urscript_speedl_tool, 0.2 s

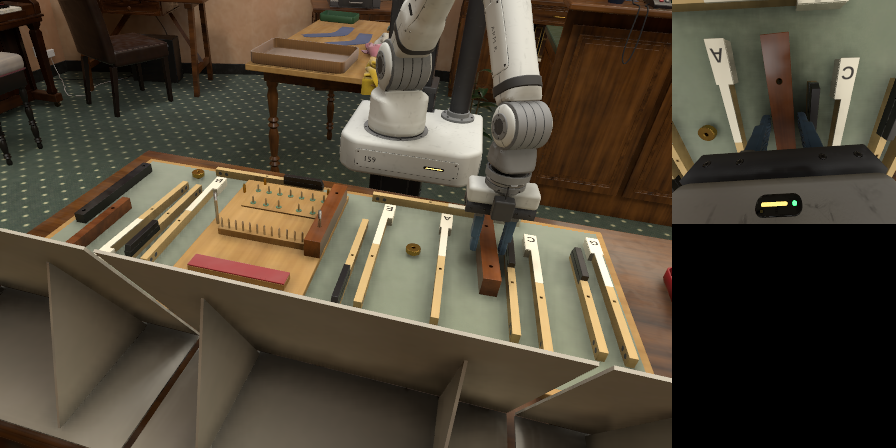R 291 486 686, 0 100 1, 98 0 -20, 38. Base. Camera 529, 2 55 83, 100 -4 0

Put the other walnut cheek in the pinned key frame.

speedl(in_tool([0.000, 0.000, 0.006, 0.00, 0.00, 0.00]), a=5)
rq_move(167)
set_base([0.000, 0.000, 0.00])
